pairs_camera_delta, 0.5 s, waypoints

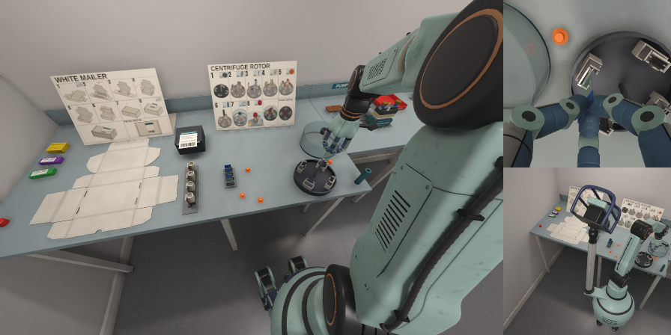R 303 -72 636, 2 59 81, -62 64 -46, 0, tips 0 -7 147, 7 5 146, -6 5 146. Base. Head -17 53. Camera 1477, 0 -60 -80

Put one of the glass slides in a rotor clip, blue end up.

position x=+0 y=+9 z=+11 thumb thumb_x=+0 thumb_y=+11 thumb_z=-5 index index_x=-10 index_y=-7 index_z=-6 middle middle_x=+10 middle_y=-7 middle_z=-7 | base forward=+0 left=+0 turn_left=+0.0
